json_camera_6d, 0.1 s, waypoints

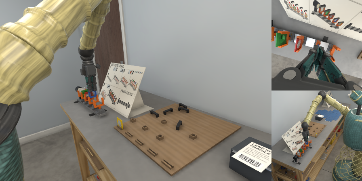R -268 -12 1035, 7 95 30, 58 20 -79, 2. Base. Camera 1284, -8 -95 -30
{"arm": {"position": [-0.268, -0.012, 1.035], "rotation": [0.808, -0.232, 0.542, 0.585, 0.203, -0.785], "gripper": 0.002}, "base": [0.000, 0.000, 0.000]}

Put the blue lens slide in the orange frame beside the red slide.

{"arm": {"position": [-0.269, -0.012, 1.035], "rotation": [0.808, -0.228, 0.543, 0.585, 0.204, -0.785], "gripper": 0.000}, "base": [0.000, 0.000, 0.001]}
